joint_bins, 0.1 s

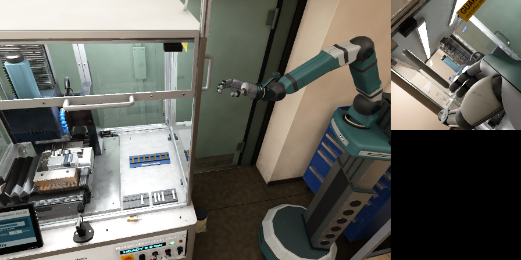R joints -20 31 92 -39 92, 757 294 1527, 53 84 9, 84 -54 3, 34, tips 15 22 124, 21 71 125, 4 72 125. Torso joints 901. Base. Camera 834 1090 1958, 3 -79 -62, -99 -9 7

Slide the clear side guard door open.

131 133 119 120 141 92 128 128 128 128 128 128 128 128 128 128 128 128 128
